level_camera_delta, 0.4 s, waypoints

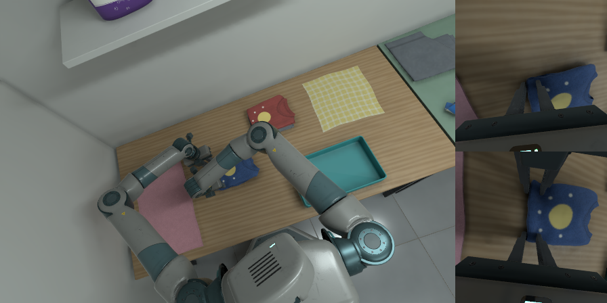R -280 1187 300, 16 96 23, 94 -22 27, 27. L -324 1189 417, 23 97 2, 93 -23 30, 27. Base. Camera 1207, -19 91 37, 98 20 0

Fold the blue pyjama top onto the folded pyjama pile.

R506500502500500500489 L506500502500500500490 B500500500
